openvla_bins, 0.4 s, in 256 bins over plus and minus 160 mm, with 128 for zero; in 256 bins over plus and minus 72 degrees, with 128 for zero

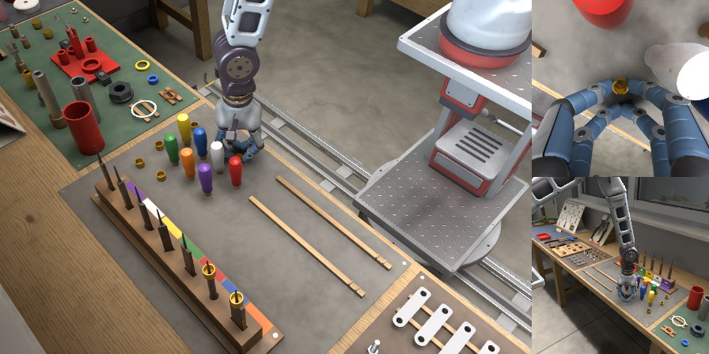R -56 -59 1030, -1 63 78, -99 -10 6, 13, tips 18 -14 146, 18 15 146, -18 6 146, -18 -4 146. Camera 786, 0 -63 -78

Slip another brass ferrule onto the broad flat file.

138 99 77 128 128 128 0 128 128 128 128 128 128 128 128 128 128 128 128
